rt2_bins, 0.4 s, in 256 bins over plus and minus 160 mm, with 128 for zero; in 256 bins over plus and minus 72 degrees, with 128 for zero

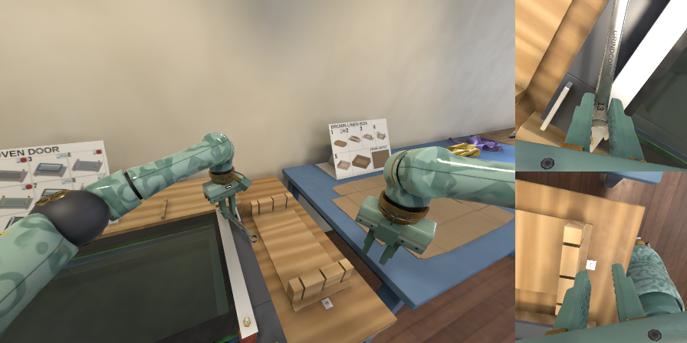R 438 -263 187, 0 0 -100, -72 -69 0, 24. L 596 90 157, -5 -6 -100, -63 78 -1, 16. Base. Head 0 30. Camera 196 0 536, 87 0 -50, 0 -100 0

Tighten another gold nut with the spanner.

0 128 128 128 128 128 128 200 98 114 127 127 128 156 254 128 128 128 128 128
